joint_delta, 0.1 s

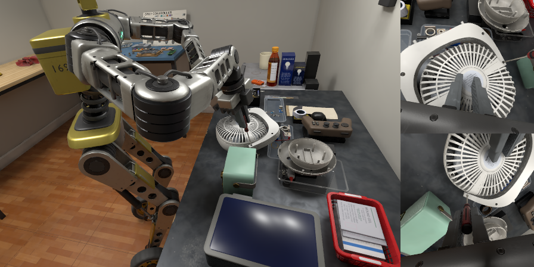R joints 73 65 -80 121 -113 79 -70, 425 -256 900, 29 0 -96, 76 60 23, 14. L joints 80 5 -109 93 37 -47 -111, 456 -140 844, 49 -48 -73, -70 -71 0, 16. Torso joints 396. Base. Camera 184 -796 1271, 15 81 -57, 97 -24 -8

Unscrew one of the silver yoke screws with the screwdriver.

R512497479490506489186486 L495495495487508506494500 T499 B500500500
